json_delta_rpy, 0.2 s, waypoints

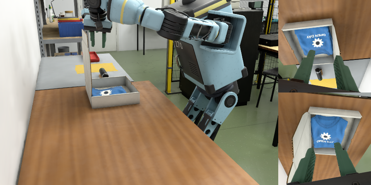R 550 -301 343, -1 37 -93, -95 -30 -10, 35. L 588 163 345, -1 -36 -93, 94 -31 11, 35. Base. Camera 747 1345 561, -26 -90 -35, -96 28 0

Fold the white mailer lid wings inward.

{"right": {"position": {"x": 31.6, "y": 1.2, "z": 0.0}, "rotation": {"roll": 3.7, "pitch": 2.8, "yaw": -7.4}}, "left": {"position": {"x": 13.0, "y": -9.0, "z": -5.0}, "rotation": {"roll": -3.7, "pitch": 3.0, "yaw": 7.9}}, "base": {"forward": -0.2, "left": -0.2, "turn_left": 0.0}}
